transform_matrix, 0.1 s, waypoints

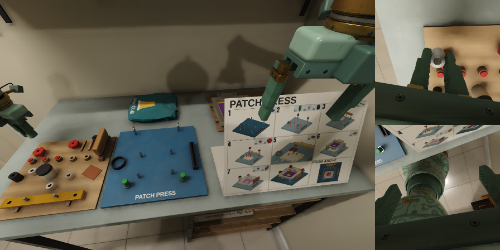R 374 -186 325, 0 -1 -100, 1 -100 1, 110. L 524 580 87, -1 1 -100, -12 -99 -1, 19. Base. Camera 175 2 489, 71 1 -71, 2 -100 0
right matrix: 1.000 0.010 -0.001 0.374 0.010 -1.000 -0.006 -0.186 -0.001 0.006 -1.000 0.325; gripper: 0.110
left matrix: 0.992 -0.124 -0.006 0.524 -0.124 -0.992 0.009 0.580 -0.007 -0.008 -1.000 0.087; gripper: 0.019
base: 0.000 0.000 0.000

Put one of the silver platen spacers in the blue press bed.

right matrix: 1.000 0.000 -0.001 0.375 0.000 -1.000 0.000 -0.185 -0.001 0.000 -1.000 0.324
left matrix: 0.993 -0.121 -0.001 0.514 -0.121 -0.993 0.000 0.489 -0.001 0.000 -1.000 0.111; gripper: 0.013
